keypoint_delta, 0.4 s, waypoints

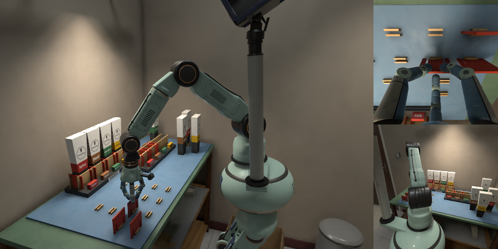R -222 609 927, 0 100 0, -75 0 -66, 19, tips 0 -17 147, 16 9 147, -15 9 147. Base. Camera 693, 0 29 96, 100 -1 0

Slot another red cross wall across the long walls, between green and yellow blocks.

R500506500486499487515499513t500508500i493496500m508494499 B500500500
